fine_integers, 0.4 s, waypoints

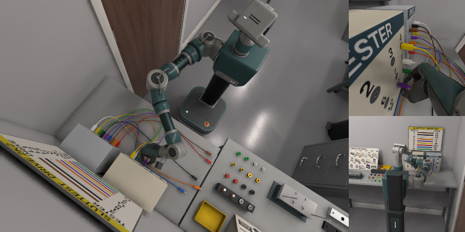R 712 -97 69, 56 2 -83, -9 -99 -8, 7, tips 14 32 124, 16 63 126, 7 45 64, -10 43 56, -22 41 51. Base. Camera 704 -1 1003, -28 -11 -95, -55 84 6
71167,-9684,6860,-29483,1655,-9094,702,1412,3210,12393,1560,6328,12557,678,4495,6430,-992,4261,5621,-2210,4122,5109,0,0,0

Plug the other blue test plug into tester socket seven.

71087,-9674,7055,-29481,1649,-9098,903,1428,2919,12392,1574,6340,12555,618,4315,7283,-986,4044,6552,-2093,3889,5829,5,2,0
